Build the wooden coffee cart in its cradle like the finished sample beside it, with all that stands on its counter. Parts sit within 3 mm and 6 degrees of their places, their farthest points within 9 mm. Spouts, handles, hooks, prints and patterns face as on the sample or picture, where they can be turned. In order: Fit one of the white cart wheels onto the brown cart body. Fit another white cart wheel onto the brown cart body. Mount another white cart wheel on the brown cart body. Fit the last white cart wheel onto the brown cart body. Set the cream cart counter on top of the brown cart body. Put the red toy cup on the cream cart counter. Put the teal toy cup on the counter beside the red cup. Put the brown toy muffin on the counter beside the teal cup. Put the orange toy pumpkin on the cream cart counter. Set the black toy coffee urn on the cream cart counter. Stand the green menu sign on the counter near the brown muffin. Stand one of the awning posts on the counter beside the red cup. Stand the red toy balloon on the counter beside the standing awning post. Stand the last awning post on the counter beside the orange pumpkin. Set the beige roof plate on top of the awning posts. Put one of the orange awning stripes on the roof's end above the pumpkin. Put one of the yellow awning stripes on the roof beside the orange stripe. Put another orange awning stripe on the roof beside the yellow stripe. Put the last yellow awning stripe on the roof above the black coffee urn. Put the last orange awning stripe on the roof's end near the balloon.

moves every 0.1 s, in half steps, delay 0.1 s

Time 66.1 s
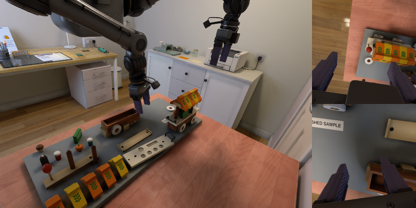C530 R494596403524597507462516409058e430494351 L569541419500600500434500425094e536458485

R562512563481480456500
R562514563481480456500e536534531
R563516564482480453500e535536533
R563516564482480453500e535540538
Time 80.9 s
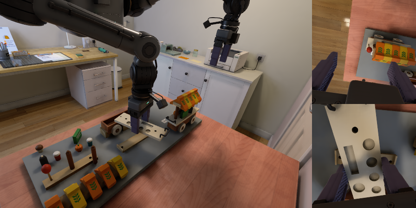C530 R490596369500600500450500413059e426500349 L569542419500600500434500425094e536458485

R482500521500554500500e495496496
R482500521501556502500e496484497
R482498518501556502500e496496497
R482500518500556500500e491504496
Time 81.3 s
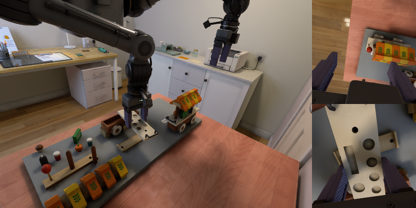C530 R486596373500600500419500442059e424500348 L569541419500600500434500425094e536458485

R482502521500556500500e496494497
R483498520500556500500e494492497
R483498520500556500500e488504495
R479500520500556500500e491498496
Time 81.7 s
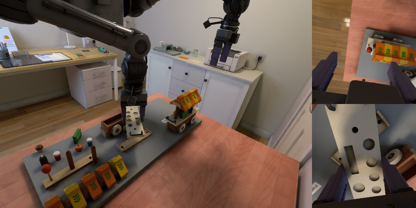C530 R482596377500600500402500481059e423499347 L569542419500600500434500425094e536458485

R481500519500556500500e496490497
R484500517500556500500e497498499
R482500518501556502500e495510498
R485500519500556500500e500498500
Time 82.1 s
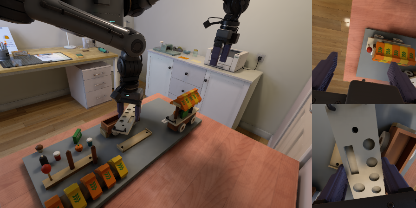C530 R478596382500600500403500523059e421499346 L569541419500600500434500425094e536458485

R482500521500556500500e499486498
R482498521500552500500e496492497
R483508515501540502500
R491514509500526500500
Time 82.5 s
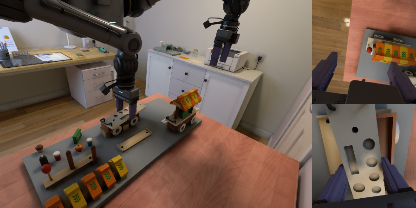C530 R474597386500600500420500560059e421498346 L569542419500600500434500425094e536459485

R496510505500512500500
R499504503500504500500
hold
hold
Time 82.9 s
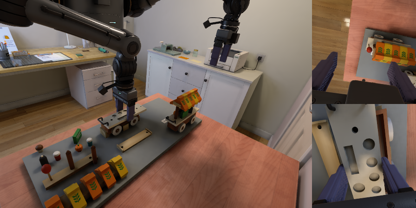C530 R473599387500600500425500566059e420500346 L569542419500600500434500425094e536458485

R490500507500498500500
R480502517
R477506521500498500500
R479506520
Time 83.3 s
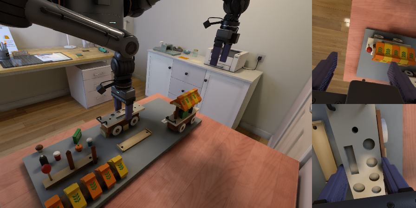C530 R471599389500600500425500566059e420501346 L569542419500600500434500425094e536458485

R488506511
R495508503
R500510500
R500514500
